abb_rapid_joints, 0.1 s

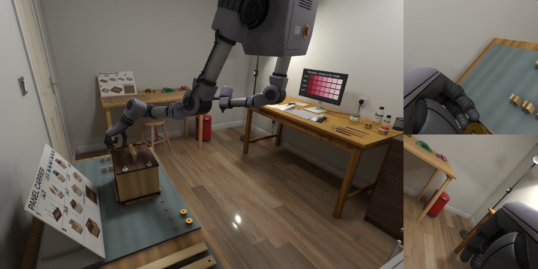R joints -3 -7 81 -64 -55 79, 463 -328 231, 17 -27 -95, 57 -76 32, 12, tips 15 34 124, 22 60 125, 5 61 126, -11 40 66, -27 38 60. L joints 15 9 62 -23 -54 58, 533 424 190, 0 0 -100, -67 -75 0, 31, tips 14 -23 124, 22 -69 125, 5 -69 125, -11 -40 66, -27 -38 59. Torso joints 789. Base. Camera -397 884 669, 60 -70 -39, -75 -66 2
T_ROB_R: MoveAbsJ [-3.2,-7.0,80.7,-63.6,-54.5,79.0], vmax, fine, tool0;
T_ROB_R: g_MoveTo 11.9;
T_ROB_R: Set_thumb [14.8,33.5,124.4];
T_ROB_R: Set_index [21.6,60.1,125.5];
T_ROB_R: Set_middle [5.0,60.7,125.5];
T_ROB_R: Set_ring [-11.3,40.2,66.0];
T_ROB_R: Set_little [-27.1,37.8,59.7];
T_ROB_L: MoveAbsJ [14.9,8.8,62.1,-22.8,-53.5,57.6], vmax, fine, tool0;
T_ROB_L: g_MoveTo 30.9;
T_ROB_L: Set_thumb [13.7,-23.5,123.9];
T_ROB_L: Set_index [22.5,-69.5,125.5];
T_ROB_L: Set_middle [5.0,-69.2,124.9];
T_ROB_L: Set_ring [-11.3,-40.4,65.7];
T_ROB_L: Set_little [-27.1,-37.9,59.4];
Set_torso [788.5];
Set_base [0.0,0.0,0.0];

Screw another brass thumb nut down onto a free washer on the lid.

T_ROB_R: g_MoveTo 12.1;
T_ROB_R: Set_thumb [14.9,33.3,124.4];
T_ROB_R: Set_index [21.7,60.0,125.5];
T_ROB_R: Set_middle [5.0,59.9,125.6];
T_ROB_R: Set_ring [-11.4,40.1,65.5];
T_ROB_R: Set_little [-27.4,37.8,59.8];
T_ROB_L: MoveAbsJ [16.6,7.5,59.5,-27.0,-56.8,66.0], vmax, fine, tool0;
T_ROB_L: g_MoveTo 30.2;
T_ROB_L: Set_thumb [14.6,-24.2,124.9];
T_ROB_L: Set_index [22.6,-69.3,125.5];
T_ROB_L: Set_middle [5.0,-69.3,124.9];
T_ROB_L: Set_ring [-11.5,-40.4,65.8];
T_ROB_L: Set_little [-27.4,-37.8,59.5];
